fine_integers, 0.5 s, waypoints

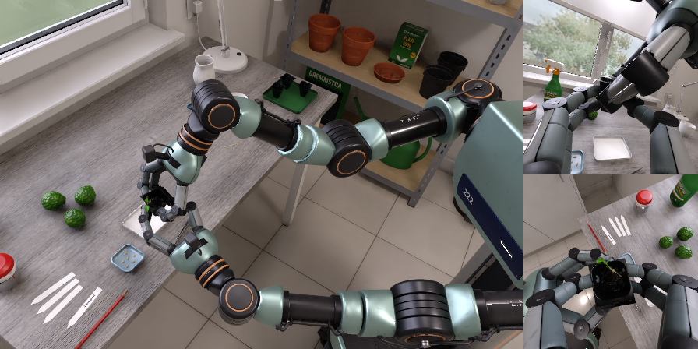R 783 -135 219, 49 19 -85, 37 -93 0, 29, tips 0 -23 130, 12 23 131, -12 22 131. L 776 -135 214, 53 -83 17, -85 -49 20, 25, tips 0 22 146, 12 -21 147, -12 -20 146. Camera 769 394 860, -23 -66 -71, -97 22 12
78328,-13505,21872,-28732,-5442,-8268,2904,0,-2349,12985,1151,2285,13127,-1152,2245,13085,77621,-13498,21443,14732,-6254,15685,2486,0,2168,14587,1151,-2072,14664,-1152,-1983,14642

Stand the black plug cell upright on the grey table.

78336,-13526,21861,-28733,-5444,-8269,1404,0,-2150,12916,1151,2151,13040,-1152,2158,13016,77617,-13494,21444,14736,-6258,15683,5334,0,3666,14567,1151,-3540,14670,-1152,-3574,14647
